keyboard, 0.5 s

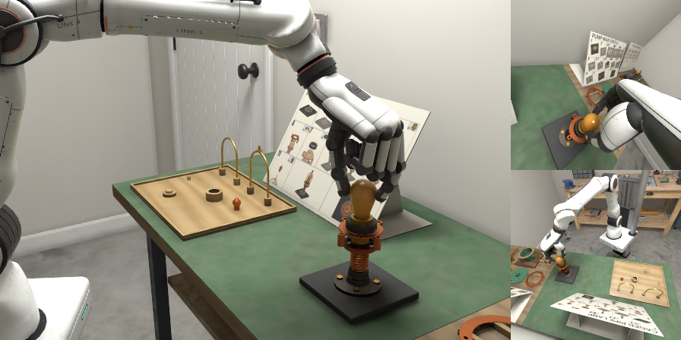R 173 352 861, -1 100 1, 88 2 -48, 22, tips 19 36 177, 24 97 178, 9 63 98, -14 59 88, -30 58 79. Camera 554, 0 35 94, 100 1 0

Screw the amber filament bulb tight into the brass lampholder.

> z5 thumb -14 -12 2 index 10 11 2
